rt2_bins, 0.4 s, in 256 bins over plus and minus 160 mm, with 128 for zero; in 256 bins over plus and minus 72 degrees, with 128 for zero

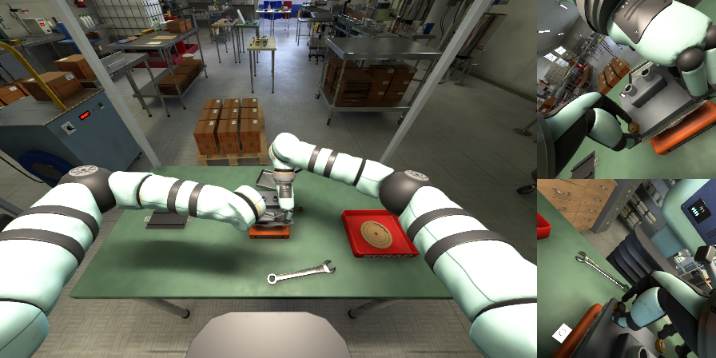R 417 -54 120, 0 0 -100, -100 3 0, 12, tips 13 22 104, 13 58 105, 5 36 62. L 420 51 121, 0 0 -100, -99 -14 0, 12, tips 13 -22 105, 13 -56 105, 6 -37 62. Base. Head 0 42. Camera 119 0 599, 69 0 -73, 0 -100 0

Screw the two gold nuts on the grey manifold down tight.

0 129 127 128 128 128 128 217 128 128 128 128 128 128 128 128 128 128 128 128 128 128 128 217 128 128 128 128 128 128 128 128 128 128 128 128 128 128
